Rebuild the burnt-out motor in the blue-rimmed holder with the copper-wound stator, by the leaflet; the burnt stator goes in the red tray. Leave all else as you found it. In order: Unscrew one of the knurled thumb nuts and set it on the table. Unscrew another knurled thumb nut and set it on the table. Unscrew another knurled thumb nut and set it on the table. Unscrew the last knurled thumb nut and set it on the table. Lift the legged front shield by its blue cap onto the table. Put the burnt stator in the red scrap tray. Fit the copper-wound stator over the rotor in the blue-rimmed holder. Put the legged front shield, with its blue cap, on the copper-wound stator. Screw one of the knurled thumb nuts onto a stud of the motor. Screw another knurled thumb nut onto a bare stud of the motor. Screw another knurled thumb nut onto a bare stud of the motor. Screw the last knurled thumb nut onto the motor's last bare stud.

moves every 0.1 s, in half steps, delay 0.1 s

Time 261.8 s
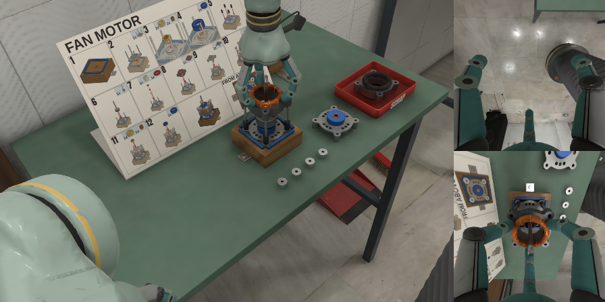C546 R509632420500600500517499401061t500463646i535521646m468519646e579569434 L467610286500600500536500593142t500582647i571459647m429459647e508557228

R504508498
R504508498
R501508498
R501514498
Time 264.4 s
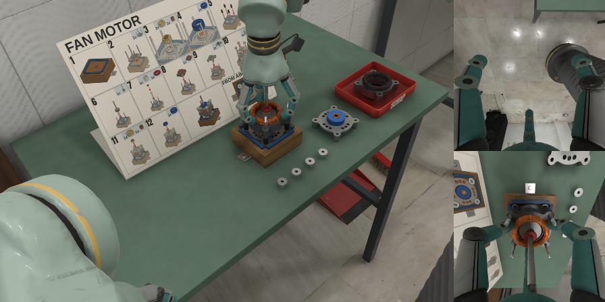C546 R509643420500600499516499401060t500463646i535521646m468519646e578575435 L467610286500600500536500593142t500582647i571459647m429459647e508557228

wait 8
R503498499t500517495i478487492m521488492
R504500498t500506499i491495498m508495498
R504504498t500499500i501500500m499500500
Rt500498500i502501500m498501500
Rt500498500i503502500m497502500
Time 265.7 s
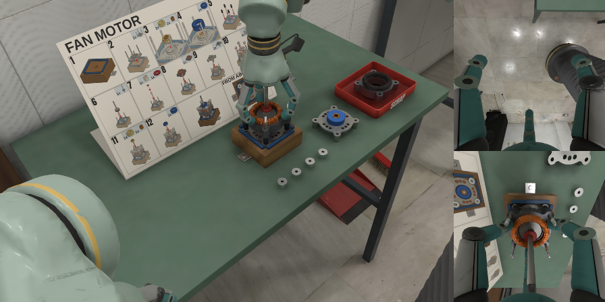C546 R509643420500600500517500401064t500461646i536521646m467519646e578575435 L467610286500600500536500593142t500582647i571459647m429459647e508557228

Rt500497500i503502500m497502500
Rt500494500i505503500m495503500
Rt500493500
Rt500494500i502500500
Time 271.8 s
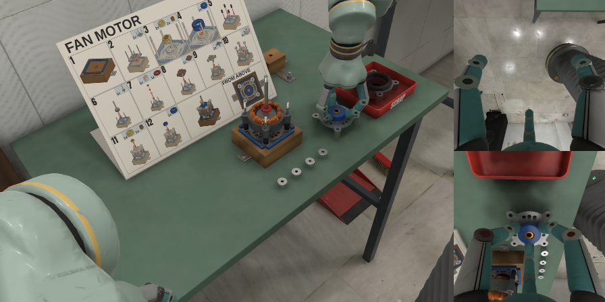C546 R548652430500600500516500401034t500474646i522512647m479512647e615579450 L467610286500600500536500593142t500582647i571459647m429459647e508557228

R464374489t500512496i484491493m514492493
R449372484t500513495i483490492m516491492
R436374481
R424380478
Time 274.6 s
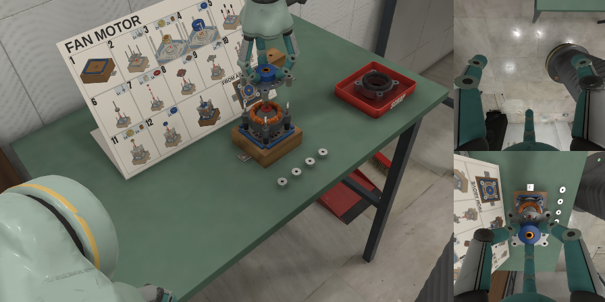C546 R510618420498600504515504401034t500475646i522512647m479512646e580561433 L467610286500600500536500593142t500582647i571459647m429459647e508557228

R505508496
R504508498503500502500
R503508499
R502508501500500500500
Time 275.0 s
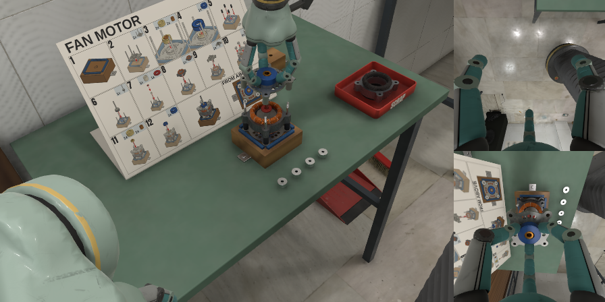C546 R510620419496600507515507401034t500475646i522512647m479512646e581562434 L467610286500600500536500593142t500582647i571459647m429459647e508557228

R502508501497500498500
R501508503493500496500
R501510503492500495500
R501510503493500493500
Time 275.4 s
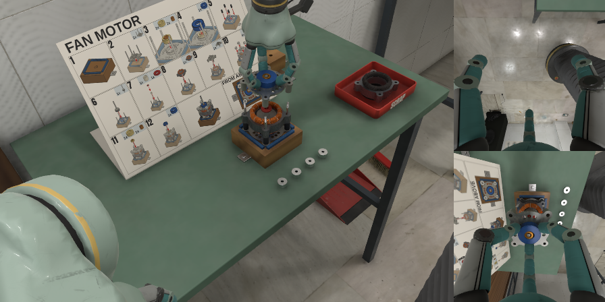C546 R510621420497600505515506401034t500475646i522512647m479512646e581563434 L467610286500600500536500593142t500582647i571459647m429459647e508557228

R499512502494500494500
R500512500496500495500
R502512501497500498500
R503512499m515490493
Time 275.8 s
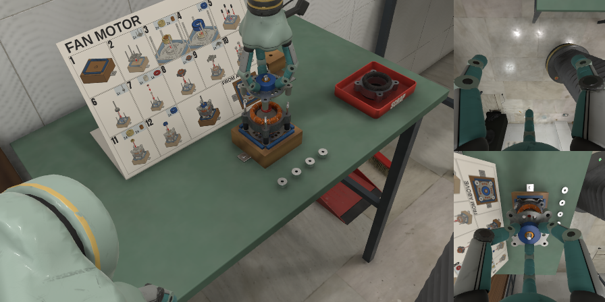C546 R509624420500600501515501401034t500475646i522512647m479512646e579565433 L467610286500600500536500593142t500582647i571459647m429459647e508557228

R503512499
R503512499
R503512499
R503512499
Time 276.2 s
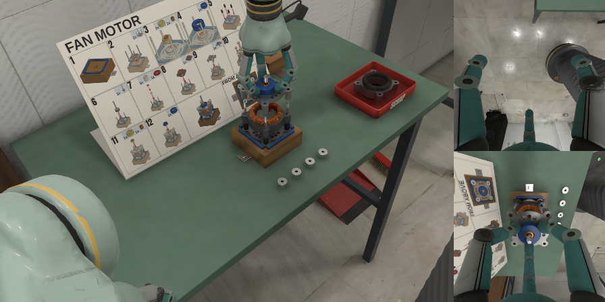C546 R509626420501600501515501401034t500475646i522512647m479512646e579566433 L467610286500600500536500593142t500582647i571459647m429459647e508557228

R503512499
R503512499
R503512499
R503512499
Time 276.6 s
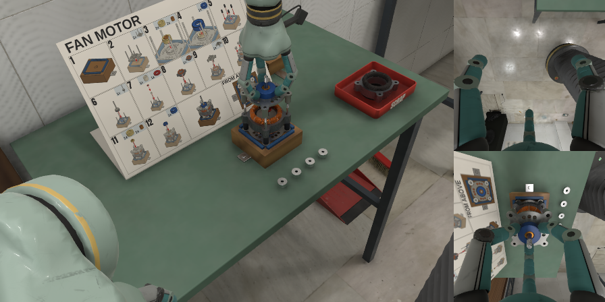C546 R509629420501600501515501401034t500475646i522512647m479512646e579568434 L467610286500600500536500593142t500582647i571459647m429459647e508557228

R503512499
R503512499
R503512499
R503512499
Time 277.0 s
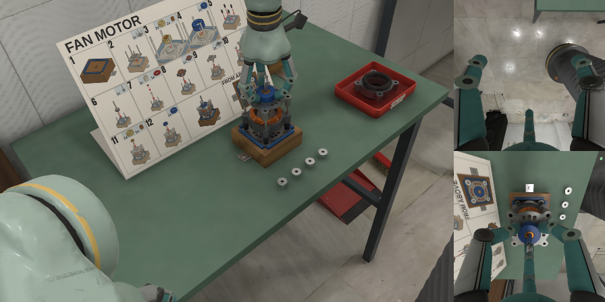C546 R509631420500600501515501401034t500475646i522512647m479512646e579569434 L467610286500600500536500593142t500582647i571459647m429459647e508557228

R503512499
R503512499
R503512499
R501512498
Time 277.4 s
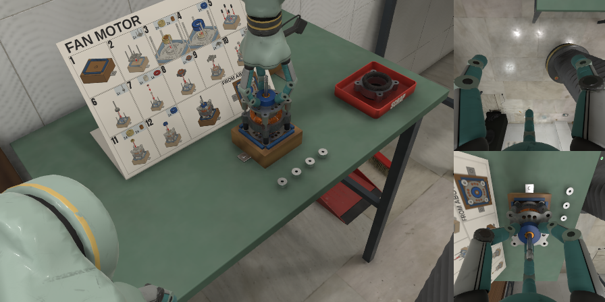C546 R509633420501600501515501401034t500475646i522512647m479512646e579570434 L467610286500600500536500593142t500582647i571459647m429459647e508557228

R501512498
R503510499m516491492
R503510499
R503508499
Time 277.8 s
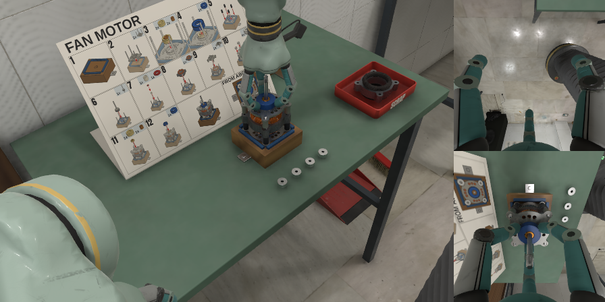C546 R509636420501600501515501401034t500475646i522512647m479512646e578572434 L467610286500600500536500593142t500582647i571459647m429459647e508557228

R503506499
R503504499
hold
hold
R503502499t500511496i486492494m513493494
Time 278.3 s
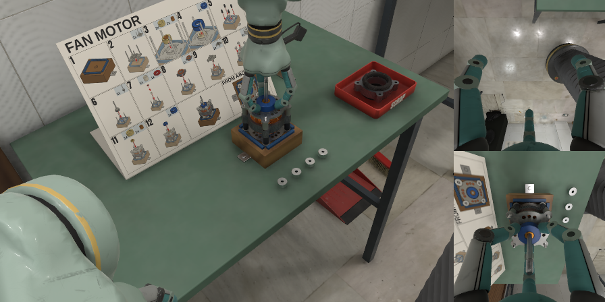C546 R509637420500600501515501401034t500475646i522512647m479512646e578573435 L467610285500600500536500593142t500582647i571459647m429459647e508557228

Rt500504499i495497498m505497498
R503500499t500499500i501500500m499500500
R503496499t500498500i502501500m498501500
R503480499t500497500i502501500m498501500
R503458499t500496500i503502500m497502500
R503428499t500497500
R504408498t500505500i495498500m504498500
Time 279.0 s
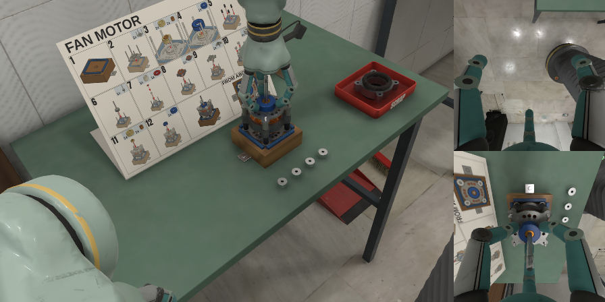C546 R509635420500600501515501401041t500471647i525514647m476513646e578571434 L467610286500600500536500593142t500582647i571459647m429459647e508557228

R504396498t500505500i495498500m504498500
R503396495500502500500t500505500i495498500m504498500
R507414488500506500500t500501500i498499500m501500500
R514438478500514500500t500505499i494497498m505497498
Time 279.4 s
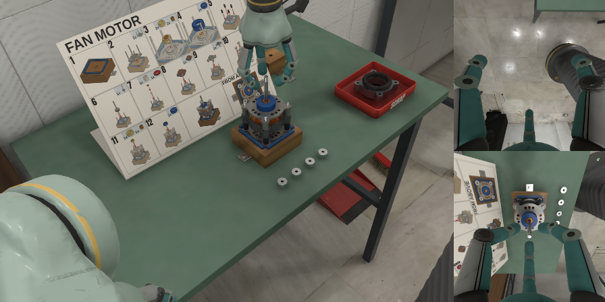C546 R509620420500600501515501401034t500475647i521512647m479512646e579563433 L467610286500600500536500593142t500582647i571459647m429459647e508557228

R527478453500528500500t500503500i498499500m502499500
R541516431500542500500t500504499i495497498m505497499e506512509
R549556415500550500500t500501501i501500501m500500501e505538515
R550586413499552502500e501558517
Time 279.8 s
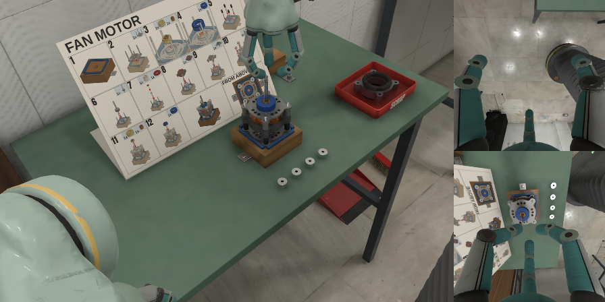C546 R512614414500600501502501400026t500479646i518510646m482510646e581559433 L467610286500600500536500593142t500582647i571459647m429459647e508557228

R546610420499548502500t500499500e495576516
R541624431497542501500e493582512
R534634446497534501500e489588507
R527636458497526501500e487590501
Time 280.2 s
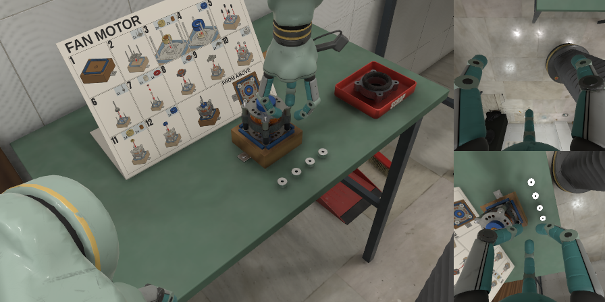C546 R520633400500600501473501404027t500478646i519510647m482510646e581573436 L467610286500600500536500593142t500582647i571459647m429459647e508557228

R518628471497518501500
R512614481
R508582491
R505552496500502500500
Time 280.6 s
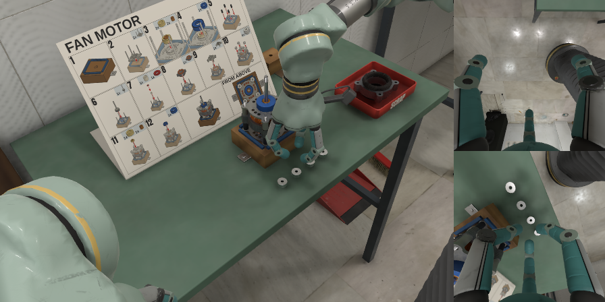C546 R522651396500600500464500407027t500478646i519510647m482510646e580583436 L467610286500600500536500593142t500582647i571459647m429459647e508558228

R504526498
hold
hold
hold
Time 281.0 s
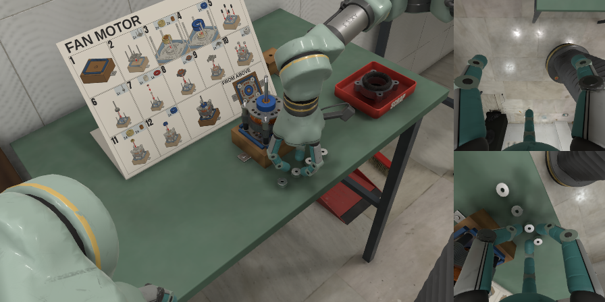C546 R523658395500600500464500407027t500478646i519510647m482510646e579587436 L467610286500600500536500593142t500582647i571459647m429459647e508558228

hold
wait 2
R503510499
R504520500
R503528502499500502500
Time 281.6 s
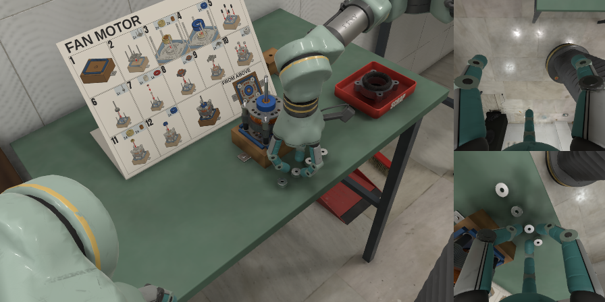C546 R523659395500600500464500407027t500478646i519510647m482510646e579587436 L467610286500600500536500593142t500582647i571459647m429459647e508558228

R502526501
R502518501
hold
hold
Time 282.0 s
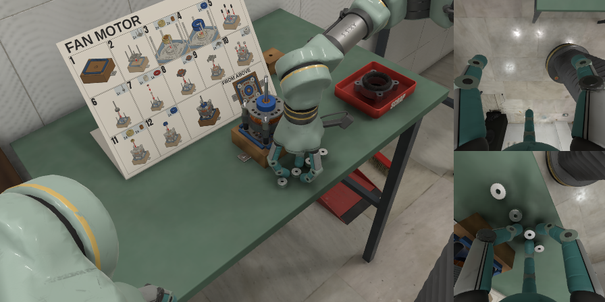C546 R523663395500600499464499407027t500478646i519510647m482510646e580590436 L467610286500600500536500593142t500582647i571459647m429459647e508558228

Rt500503500i496498500m503498500
Rt500504500i495497500m504498500
Rt500504500i495497500m504498500
Rt500504500i495497499m504498500
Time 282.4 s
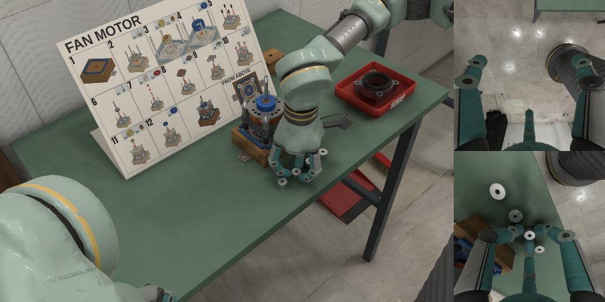C546 R523664395500600499464499407020t500481646i515509647m484509647e580591436 L467610286500600500536500593142t500582647i571459647m429459647e508558228

Rt500504500i495497499m504497500
Rt500502501i499500500m501500500
Rt500503498i494497497m505497497
Rt500506496i490494494m510495494
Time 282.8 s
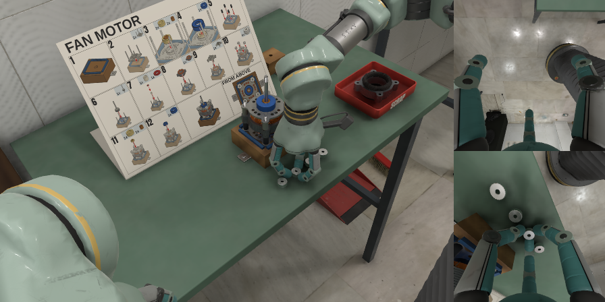C546 R523663395500600499464499407016t500484647i514508647m486508647e580591436 L467610286500600500536500593142t500582647i571459647m429459647e508558228

Rt500509495i486492492m513493492
Ri487493493
Rm511494494
hold
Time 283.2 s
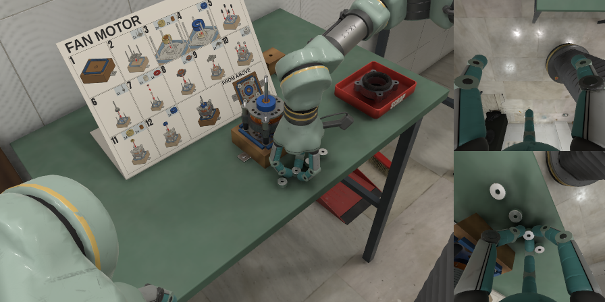C546 R523664396500600499464499407014t500484646i512507646m487507646e580591436 L467610286500600500536500593142t500582647i571459647m429459647e508558228

Ri489493494
hold
hold
hold
